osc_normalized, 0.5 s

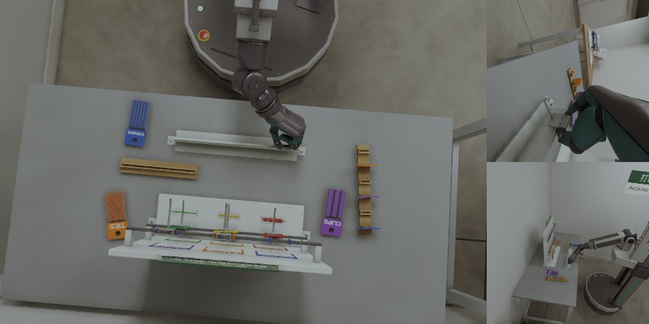R 575 257 803, 63 18 -75, -27 96 0, 5, tips 15 31 122, 16 69 123, 6 33 79, -8 29 71, -17 30 62. Base. Camera 777 204 2066, -9 -3 -99, -34 94 0

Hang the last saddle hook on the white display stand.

[0.022, 0.006, 0.253, 0.000, 0.000, 0.000, 1.00, 0.000, 0.000, 0.000, 0.000, 0.000, 0.000, 0.001, -0.002, -0.023, 0.001, -0.001, -0.020, -0.003, 0.002, -0.013, 0.000, 0.000, 0.000]
